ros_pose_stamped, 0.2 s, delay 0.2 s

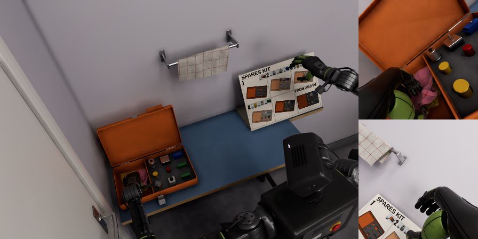R 461 -312 353, 70 8 -71, 70 9 71, 46, tips 15 16 125, 21 77 125, 4 77 125, -13 78 122, -28 80 109. L 506 494 37, 21 -2 -98, -97 15 -21, 30, tips 15 -24 124, 21 -70 126, 4 -69 126, -12 -68 121, -28 -70 109. Base. Camera -305 486 1152, 69 -21 -69, -42 -89 -15
right_pose: {position: {x: 0.4611, y: -0.3118, z: 0.3527}, orientation: {x: 0.612, y: 0.692, z: 0.284, w: 0.256}}
right_gripper: {position: 0.0460}
right_thumb: {thumb_x: 0.0152, thumb_y: 0.0162, thumb_z: 0.1246}
right_index: {index_x: 0.0210, index_y: 0.0771, index_z: 0.1252}
right_middle: {middle_x: 0.0037, middle_y: 0.0773, middle_z: 0.1254}
right_ring: {ring_x: -0.0129, ring_y: 0.0775, ring_z: 0.1219}
right_little: {little_x: -0.0278, little_y: 0.0797, little_z: 0.1090}
left_pose: {position: {x: 0.5061, y: 0.4936, z: 0.0372}, orientation: {x: -0.648, y: 0.754, z: -0.078, w: 0.074}}
left_gripper: {position: 0.0302}
left_thumb: {thumb_x: 0.0152, thumb_y: -0.0241, thumb_z: 0.1244}
left_index: {index_x: 0.0211, index_y: -0.0696, index_z: 0.1257}
left_middle: {middle_x: 0.0041, middle_y: -0.0691, middle_z: 0.1256}
left_ring: {ring_x: -0.0122, ring_y: -0.0678, ring_z: 0.1213}
left_little: {little_x: -0.0277, little_y: -0.0703, little_z: 0.1093}
base: {forward: 0.0000, left: 0.0000, turn_left: 0.000}

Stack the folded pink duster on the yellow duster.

right_pose: {position: {x: 0.4612, y: -0.3118, z: 0.3527}, orientation: {x: 0.612, y: 0.692, z: 0.284, w: 0.255}}
right_gripper: {position: 0.0464}
right_thumb: {thumb_x: 0.0153, thumb_y: 0.0160, thumb_z: 0.1246}
right_index: {index_x: 0.0209, index_y: 0.0777, index_z: 0.1252}
right_little: {little_x: -0.0278, little_y: 0.0798, little_z: 0.1090}
left_pose: {position: {x: 0.5036, y: 0.4944, z: 0.0403}, orientation: {x: -0.649, y: 0.754, z: -0.071, w: 0.068}}
left_gripper: {position: 0.0311}
left_thumb: {thumb_x: 0.0153, thumb_y: -0.0237, thumb_z: 0.1245}
left_index: {index_x: 0.0212, index_y: -0.0703, index_z: 0.1257}
left_middle: {middle_x: 0.0041, middle_y: -0.0696, middle_z: 0.1257}
left_ring: {ring_x: -0.0120, ring_y: -0.0702, ring_z: 0.1211}
left_little: {little_x: -0.0277, little_y: -0.0716, little_z: 0.1094}
